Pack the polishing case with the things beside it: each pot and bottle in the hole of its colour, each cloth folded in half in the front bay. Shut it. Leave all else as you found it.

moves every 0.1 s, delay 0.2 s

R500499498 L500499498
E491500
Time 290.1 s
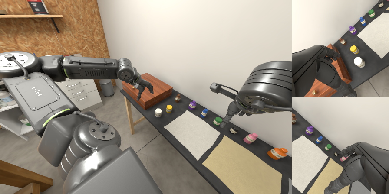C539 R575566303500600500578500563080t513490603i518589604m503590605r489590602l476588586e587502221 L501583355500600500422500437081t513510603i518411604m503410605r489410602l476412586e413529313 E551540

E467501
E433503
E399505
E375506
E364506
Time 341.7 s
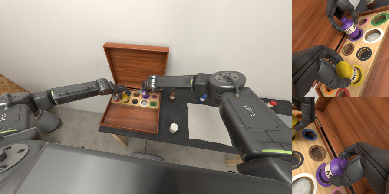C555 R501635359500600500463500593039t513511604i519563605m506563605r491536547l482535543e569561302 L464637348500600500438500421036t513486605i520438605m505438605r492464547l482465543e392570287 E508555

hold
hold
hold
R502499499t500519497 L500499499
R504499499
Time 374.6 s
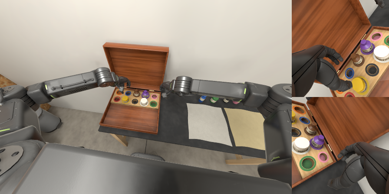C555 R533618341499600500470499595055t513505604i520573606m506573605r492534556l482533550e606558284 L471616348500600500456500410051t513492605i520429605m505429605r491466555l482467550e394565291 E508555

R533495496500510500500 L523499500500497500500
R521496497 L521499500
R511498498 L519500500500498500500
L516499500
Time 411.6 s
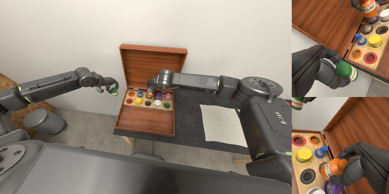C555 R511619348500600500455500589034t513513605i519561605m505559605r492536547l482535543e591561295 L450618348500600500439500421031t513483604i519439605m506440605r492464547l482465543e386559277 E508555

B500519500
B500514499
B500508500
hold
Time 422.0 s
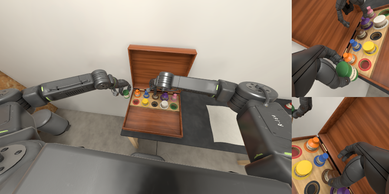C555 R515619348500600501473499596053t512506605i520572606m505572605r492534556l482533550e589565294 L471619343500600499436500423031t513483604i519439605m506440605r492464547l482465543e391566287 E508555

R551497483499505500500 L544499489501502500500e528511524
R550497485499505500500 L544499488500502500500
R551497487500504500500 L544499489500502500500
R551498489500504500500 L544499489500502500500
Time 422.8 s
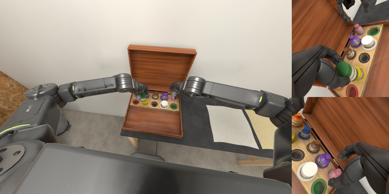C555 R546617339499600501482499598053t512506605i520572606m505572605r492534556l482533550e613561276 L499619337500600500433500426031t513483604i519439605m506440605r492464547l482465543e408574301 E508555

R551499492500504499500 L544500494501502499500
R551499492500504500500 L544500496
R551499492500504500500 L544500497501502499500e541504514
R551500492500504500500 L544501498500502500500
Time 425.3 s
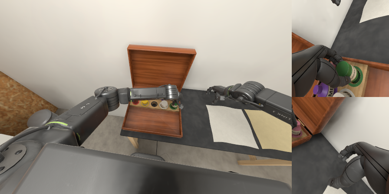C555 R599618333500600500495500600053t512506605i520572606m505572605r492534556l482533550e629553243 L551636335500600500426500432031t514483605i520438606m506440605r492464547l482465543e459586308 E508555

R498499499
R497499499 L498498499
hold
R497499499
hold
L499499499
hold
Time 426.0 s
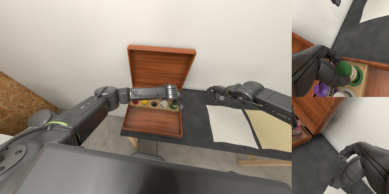C555 R599618333500600500495500600053t512506605i520572606m505572605r492534556l482533550e629554243 L551636335500600500426500432031t514483604i520438606m506440605r492464547l482465543e459586309 E508555

Lt500482495
hold
L498499499
L498500499
L497501499
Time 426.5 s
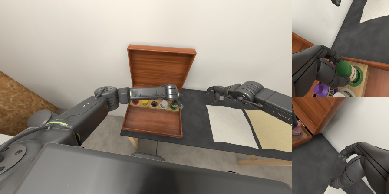C555 R599618333500600500495500600053t512506605i520572606m505572605r492534556l482533550e629554243 L551636335500600500426500432031t513483604i520438606m506440605r492464547l482465543e459586309 E508555

L498503499
L498504499
L499504499
L499503499
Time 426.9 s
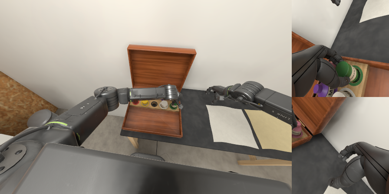C555 R599618333500600500495500600053t512506605i520572606m505572605r492534556l482533550e629554243 L551636335500600500426500432031t513483604i520438606m506440605r492464547l482465543e458586308 E508555

L499503499
L499503499
L499503499
L499504499
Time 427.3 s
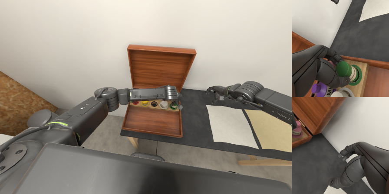C555 R599618333500600500495500600053t512506605i520572606m505572605r492534556l482533550e629554243 L551638335500600500426500432031t513483604i520438606m506440605r492464547l482465543e459586308 E508555

L499504499
L499505499
L499505499
L499505499
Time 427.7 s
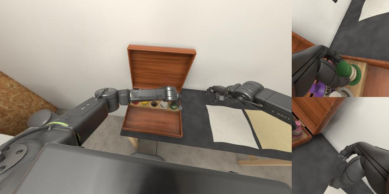C555 R599618333500600500495500600053t512506605i520572606m505572605r492534556l482533550e629554243 L551639335500600500426500432031t513483604i520438606m506440605r492464547l482465543e459587308 E508555

L499505499
L499504499
L499504499
L498503499
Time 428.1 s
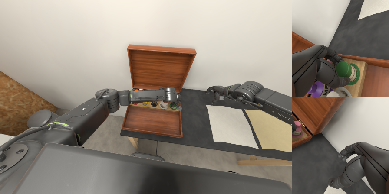C555 R599618333500600500495500600053t512506605i520572606m505572605r492534556l482533550e629554243 L551641335500600500426500432031t513483604i520438606m506440605r492464547l482465543e459588307 E508555

L498503499
hold
L499502499
L499502499
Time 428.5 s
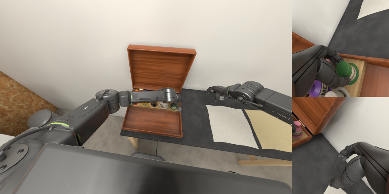C555 R599618333500600500495500600053t512506605i520572606m505572605r492534556l482533550e629554243 L551643335500600500426500432031t513483604i520438606m506440605r492464547l482465543e459589307 E508555

L499502499
hold
L499501499
hold
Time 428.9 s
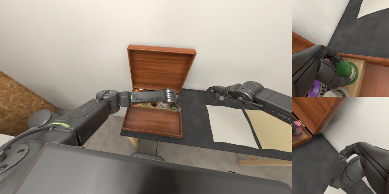C555 R599618333500600500495500600053t512506605i520572606m505572605r492534556l482533550e629554243 L551643335500600500426500432031t513483604i520438606m506440605r492464547l482465543e459589306 E508555

hold
Lt501485497i499508498m500507498
Lt501494499i500503499m500503499
Lt500501500i500499500m500499500
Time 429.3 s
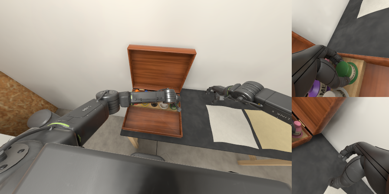C555 R599618333500600500495500600053t512506605i520572606m505572605r492534556l482533550e629554243 L551644335500600500426500432031t513483604i520439606m506440605r492464547l482465543e460589306 E508555

Lt500501500i500498500
Lt500501500i500498500m500498500
Lt500502500i500498500m500497500
Lt500505500i500495500m500494500r500500501l500500501
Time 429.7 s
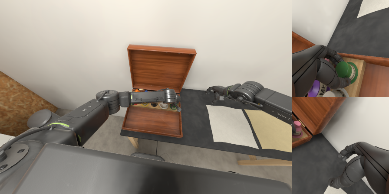C555 R599618333500600500495500600053t512506605i520572606m505572605r492534556l482533550e629554243 L551644335500600500426500432036t512485604i520437606m506438605r492464547l482465543e459589306 E508555

Lt500507500i500493500m500492500r500500503l500500502
Lt500505500m500494500r500503504l501502503
Lr500502505l500502504
Lr500501503l500501502
Lr500500502l500500501
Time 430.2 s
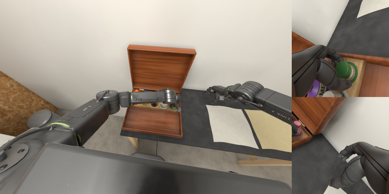C555 R599618333500600500495500600053t512506605i520572606m505572605r492534556l482533550e629554243 L551644335500600500426500432049t512491604i520430606m506430605r492465549l482466545e459589306 E508555

Lr500500502l501500501
hold
Lr500500502l500500501
Ll500500501
Ll500500501
Ri500499500m500499501 Lt500498500i500502500m500502500r500500501l500500502
Rt500501500m500499500 L499494499t500495500
Rt500507500i499496500m500496500r500500498l500500499 L499486499t500498500i500501500
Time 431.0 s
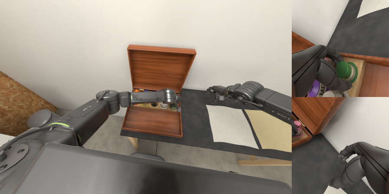C555 R599618333500600500495500600053t512506605i520572606m505572605r492534556l482533550e629554243 L551644335500600500426500432050t512492604i520429606m506429605r492467555l482467549e459589306 E508555

Rt500499500i500501500m500499500r499500500l500500501 L498470499e497486509
Rt500505500i500497500m500497500r500500499l501500500 L497455500t500501500e495480513
R496499500t500498500i500501500m500501500r500500501l501500501 L489448501500498500500e488477515
R492499500 L478449503500497500500
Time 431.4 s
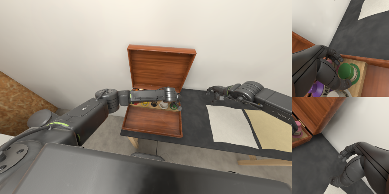C555 R599618333500600500495500600049t512509605i520571606m505570605r492534555l482533550e629554243 L551639335500600500426500432046t512489604i520431606m506431605r492467555l482467550e459588307 E508555

R484498501 L462462506500494500500
R477498503500499500500 L450475509500492500500
R472498504 L441486510500490500500
R469499504500498500500 L438491511500489500500
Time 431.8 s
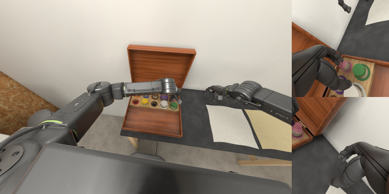C555 R596618333500600500495500600050t512508605i520571606m505570605r492534556l483533550e629554244 L544624337500600500429500429046t512490604i520431606m506431605r492467555l482467550e453581311 E508555

R469499504 L436493511500489500500e447494494
R469499504500498500500 L436494511500489500500
R469499504 L436495511500489500500
R468499504500498500500 L436495511500490500500
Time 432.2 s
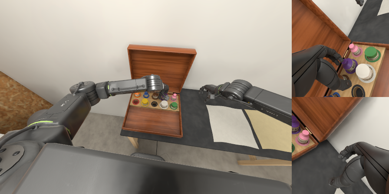C555 R587617334500600500494500600050t512508605i520571606m505571605r492534556l483533550e628555248 L526621340501600501438501422046t512490604i520431606m506431605r492467555l482467550e437581311 E508555

R469499504 L437495511500490501500
R468499504500498500500e492503521 L437494512500490501500
R469498504e491502522 L437494512499489501500
R469498504500498500500 L437494511500489500500
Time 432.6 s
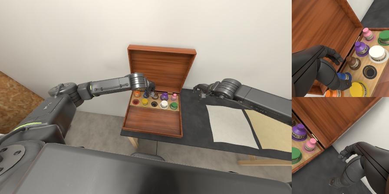C555 R578618336500600500492500600050t512508605i520571606m505571605r492534556l483533550e626557254 L506620344501600501447501415046t512490604i520431606m506431605r492467555l482467550e421578307 E508555

R469498504 L441494510500490500500e460484479
R469499504501498500500 L447495509500491500500e465485480
R469499504 L459496507500493500500e475487485
R469499504500498500500 L471497505500495500500
